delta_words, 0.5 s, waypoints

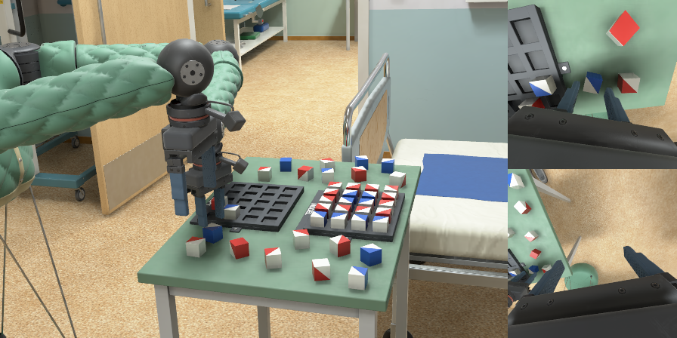R -117 425 1046, 0 100 0, -31 0 -95, 110. L -130 639 1425, 0 100 0, -63 0 -77, 46. Camera 695, -2 35 94, 100 5 0

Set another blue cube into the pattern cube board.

R down 1 near 1 L down 30 near 1 tipaway 0
